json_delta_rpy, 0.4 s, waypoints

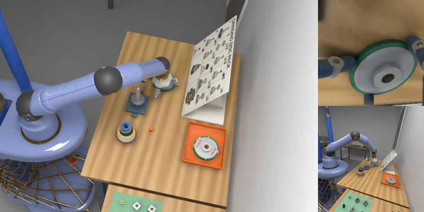R 500 360 9, 4 28 -96, 16 94 29, 92, tips 0 -31 132, 58 29 151, -59 29 151. Base. Camera 559 -595 1402, -3 52 -86, 98 19 8

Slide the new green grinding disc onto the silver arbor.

{"arm": {"position": {"x": -0.4, "y": -0.3, "z": 18.1}, "rotation": {"roll": 0.2, "pitch": 0.0, "yaw": 0.0}, "grip": 0.54, "thumb": {"thumb_x": 0.0, "thumb_y": -0.8, "thumb_z": 0.8}, "index": {"index_x": -22.4, "index_y": -5.7, "index_z": 1.7}, "middle": {"middle_x": 23.2, "middle_y": -6.4, "middle_z": 1.8}}, "base": {"forward": 0.2, "left": -0.3, "turn_left": 0.0}}
